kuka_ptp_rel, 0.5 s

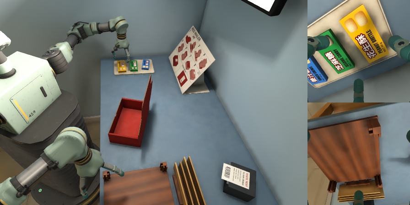R joints 102 38 -88 109 -120 106 138, 500 -146 155, 18 8 -98, 16 98 11, 142, tips 0 -82 147, 71 41 147, -70 41 147. L joints 105 114 -89 102 -142 133 149, 185 647 96, 0 0 -100, -87 -49 0, 95, tips 0 56 147, 48 -28 146, -47 -28 147. Torso joints 285. Base. Camera 750 -346 870, -20 64 -74, 93 36 5

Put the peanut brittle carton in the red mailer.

L: PTP_REL {A1 0.10, A2 0.12, A3 -0.32, A4 -0.02, A5 -0.22, A6 -0.38, A7 0.72}
L: GRIP(95.2)
